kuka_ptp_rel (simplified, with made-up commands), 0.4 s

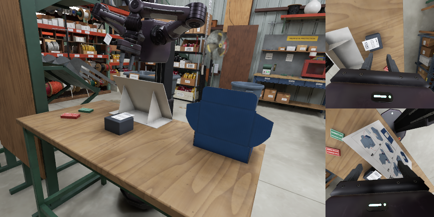R joints 116 -6 -95 117 -71 19 145, 248 86 311, 0 0 -100, -94 33 0, 104. L joints 154 77 -139 130 -84 9 50, 395 321 353, 21 0 -98, 98 1 21, 40. Torso joints 894. Base. Camera 811 1172 427, -59 -75 -29, -79 60 6

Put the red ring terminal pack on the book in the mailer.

L: PTP_REL {A1 -0.03, A2 -0.05, A3 0.00, A4 -0.03, A5 0.03, A6 0.01, A7 0.00}
SET_base({forward -3.0, left -37.5, turn_left -3.13})
